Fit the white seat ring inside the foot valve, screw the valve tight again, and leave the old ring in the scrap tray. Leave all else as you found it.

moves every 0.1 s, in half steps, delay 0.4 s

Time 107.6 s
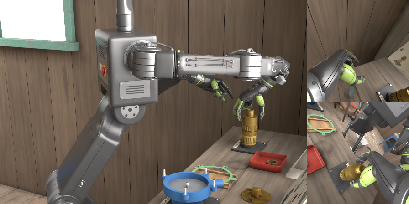C516 R589631649500600501400500499062t515508624i524585625m506586625r490540566l479539559e573568593 L576624698558569457440501420032t515486624i515420625m506456574r490460566l478461560e479627740

R499498497
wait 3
Rt500505500i500494500m500490500
R498498499500502500500
Rt500505500i500495500m500495500
R498498499500504500500t500504500i500495500m500501500
R499498497500510500500t500505500i500497500m500497500
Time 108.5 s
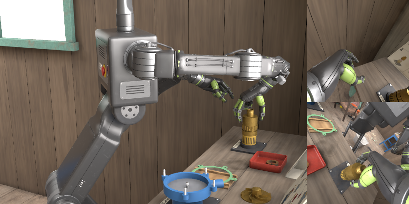C516 R589631649500600501400500499062t515508624i524585625m506585625r490540566l479539559e573568593 L576624698558569457440501420032t515486624i515420625m506456574r490460566l478461560e479627740

R499498497500522500500t501519498i499491499m500489498r500500498l500500498
R498498499500556500500t503531493i498485498m500483496r500500497
R499498497502590501500t504535491i498483497m500482495r500500497l501500497e496500416
R499498497504608502500t503535490i498481496m500480494r500500497
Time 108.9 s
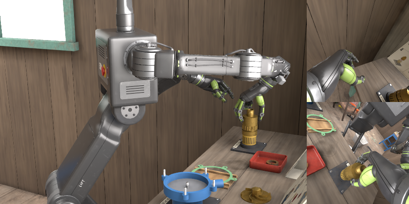C516 R589631649500600500400500502052t515513624i524579625m506580625r490540566l479539559e573568593 L576624698558569457440501420032t515486624i515420625m506456574r490460566l478461560e479627740

R499496497502612501500t503533491i498482496r500500497l501500498e481490395
R501496498501612503500t503529493i498484497m500482495r500500497l500500498
R501496498504606502500t503526495i498486498m499485497r500500497l500500498e476474418
R501496498504592502500t502522496i499488498m499487497r500500497l500500498e479458441 Le500502500
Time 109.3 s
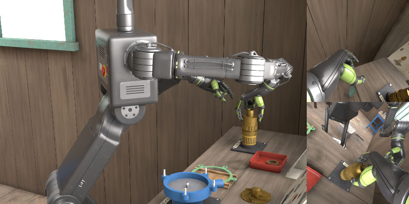C516 R589631649500600500412500548048t515515624i524578625m506579625r490540563l479539557e572569583 L576624698558569457440501420032t515486624i515420625m506456574r490460566l478461560e479627740

R501496498502576501500t501518497i499489499m500488497r500501497l500501498
R501496498502568501500t501514498i499491499m500490498l500501498e490446483
R499496497502562501500m500489497l500501498
R497496497500556500500t501516498i498490499m500488497r499501499e496452505
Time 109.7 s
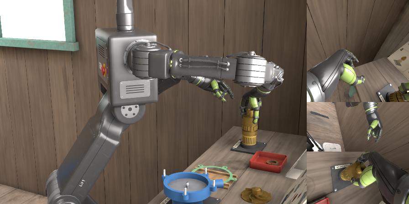C516 R589632649500600500473500596048t515516624i524578625m506579626r490540560l479540554e568565563 L576624698558569457440501420032t515486624i515420625m506456574r490460566l478461560e479626740

R496498498500552500500t502519497i498488498m500486496l500501499e497484497
R496498498500552500500t502521496i498487498r500501499e498520488
R497498497500560500500t503521496r500501499e500552489
R498498495497576501500r500502499
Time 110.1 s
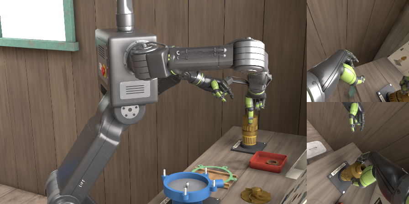C516 R589632649499600500521500598049t515515624i524579626m506579626r490540558l479541552e565554558 L576624698558569457440501420032t515486624i515420625m506456574r490460566l478461560e479626740

R500498496500590500500m500485496
R499500497500602500500
R499500497498608499500t502522496i498485498m500484496
R499500497497612501500
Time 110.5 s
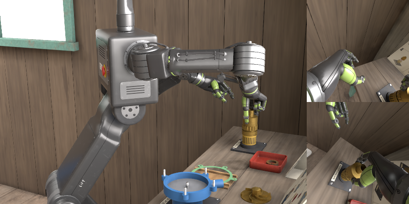C516 R589632649499600500560500580049t514516624i524579626m506580626r490542556l478542551e565557557 L576624698558569457440501420032t515486624i515420625m506456574r490460566l478461560e479627740

R501500498497612501500e523520601
R499500497497612501500i498486497m500485496
R499500497497612501500i499488498m500487497e510500602
R499502497498610504500e504464599 Le501500498
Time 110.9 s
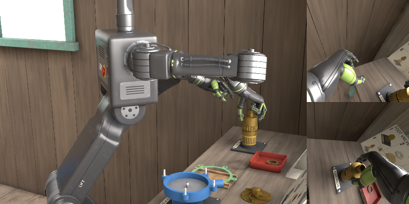C516 R590631649500600501598500518048t516515624i524579626m506579625r490543556l478542551e569564566 L576624698558569457440501420032t515486624i515420625m506456574r490460566l478461560e479627740

R499500497499600502500e498450588 Le502500496
R499500497498562499500
R499500497500522500500t500523496i498489498m500488497
hold
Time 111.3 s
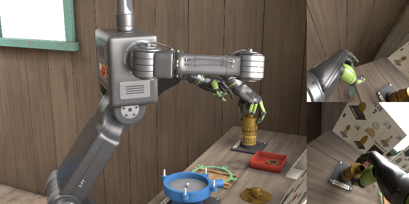C516 R590631649500600501580501440048t516514625i524577625m506578625r490543556l478542551e573567587 L576624698558569457440501420032t515486624i515420625m506456574r490460566l478461560e479627740

R499500497
Rt501516498i499493499m500492498e499492502
Rt500505500i500498500m500498500
R496500498500496500500t500499500i500501500m500501500e499488502
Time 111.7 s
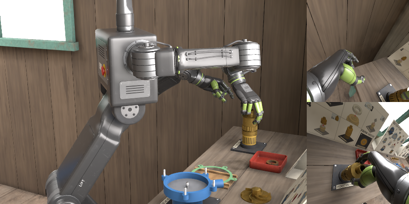C516 R590631649500600500552500414049t516514624i524577625m507578625r490543556l478542551e572561598 L576624698558569457440501420032t515486624i515420625m506456574r490460566l478461560e479627740

R496500498500494500500t500497500i500503500m500503500e498480504
R498500499500482500500t500495500i500506500m500505500e499478497
R498498499500446500500t499494500i499507500m500507500r500498504l500499504
R499496497501408498500t499497500m500504500r500499504l500499503
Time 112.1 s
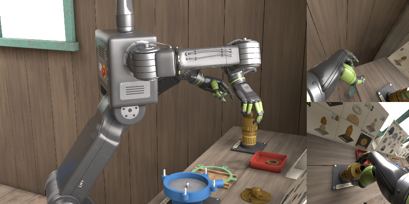C516 R590631649500600500552500415050t516513625i524578625m507578625r490543556l478542551e572560598 L576624698558569457440501420032t515486624i515420625m506456574r490460566l478461560e479627740

R497496497501392498500t499500500i500502500r500498507l501498506
R497496497501388498500
R497496497501388498500i500499500r500499505l500500503e488482404
R496498498501388498500r500500502l500500502
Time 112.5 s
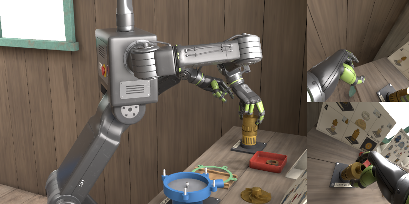C516 R590632649500600500574500432062t516507625i524585625m507585625r490542558l478541553e572556597 L576624698558569457440501420032t515486624i515420625m506456574r490460566l478461560e479627740

R498496499501390498500r500500502e478486408
R498496499501392498500
R498496499501406498500l500500501e480474450
R498496499503420499500
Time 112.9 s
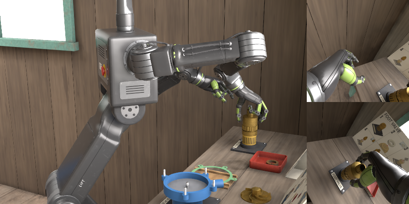C516 R590632649500600500600500509062t515508625i524585625m507585625r490540565l478540558e571552579 L576624698558569457440501420032t515486624i515420625m506456574r490460566l478461560e479627740

R500496500503428499500e490448509
R502494501503444499500
R504494502502460496500e498468521
R504496502502466496500e502510496
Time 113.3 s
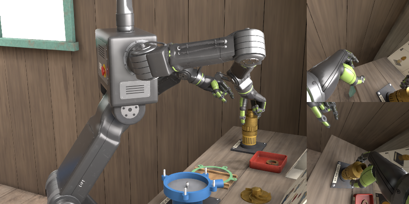C516 R589632649500600499567501574062t515508625i524585625m507585625r490540566l478539559e567548563 L576624698558569457440501420032t515486624i515420625m506456574r490460566l478461560e479627740

R500498500501466498500
R498498499501464498500
R499498497498462499500e505578467
R499498497498450499500e506592476
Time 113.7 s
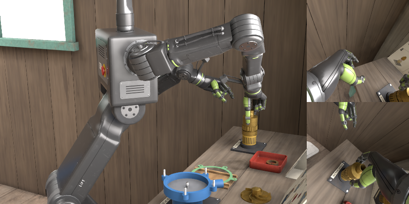C516 R590632649500600500534500594062t515508625i524585625m507585625r490540566l478539559e565538566 L576624698558569457440501420032t515486624i515420625m506456574r490460566l478461560e479627740

R498498499499432497500e509600495
R498500499499420497500e508590516
R498500499499406497500
R498498499499394497500
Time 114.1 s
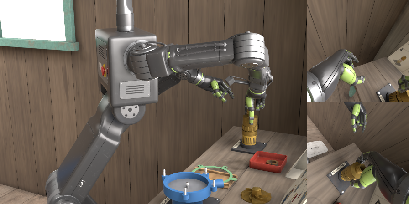C516 R590631649500600500507500600062t515508625i524585625m507585625r490540566l478539559e566550560 L576624698558569457440501420032t515486624i515420625m506456574r490460566l478461560e479627740

R497496503499388497500e524518599
R497498503499388497500
R496498500499386497500e515490615
R496498498497394497500
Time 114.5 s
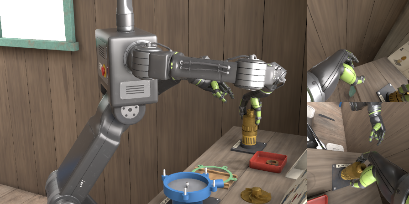C516 R590632648500600500447500585062t515508625i524585625m507585625r490540566l478539559e568568564 L576624698558569457440501420032t515486624i515420625m506456574r490460566l478461560e479627740

R498496499497434497500
R500498500496476498500
R502496496
hold
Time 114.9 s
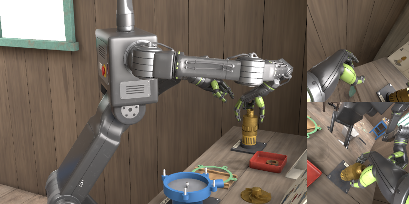C516 R589632649499600502402499519062t515508625i524585625m507585625r490540566l478539559e572570585 L576624698558569457440501420032t515486624i515420625m506456574r490460566l478461560e479627740

R499498497501500498500
hold
Rt500510500i500495500m500495500
hold
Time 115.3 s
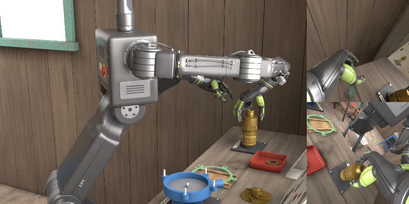C516 R589631649499600500400499499062t515508625i524585625m507585625r490540566l478539559e572569594 L576624698558569457440501420032t515486624i515420625m506456574r490460566l478461560e479627740

R499498497500502500500t500504500i500495500m500495500
Rt500497500i500495500m500495500
R496498498500506500500i500495500m500499500
R496498498500514500500t501513498i499495499m500495498r500500499l501500499e502496494
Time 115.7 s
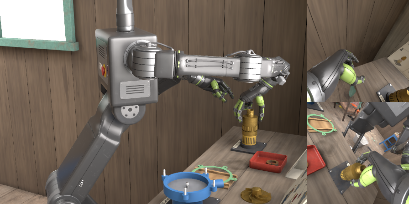C516 R589632649500600500400500499055t515512625i524582625m507583625r490540566l478539559e572569593 L576624698558569457440501420032t515486624i515420625m506456574r490460566l478461560e479627740

R498498499500538500500t502528495i499489498m499488497r500500497l501500497
R501498498500574500500t503538490i498484497m499483495
R499496497502600501500t503535491r500500497e494498406
R499496497502610501500i498481496m500481495r500500497l501500498
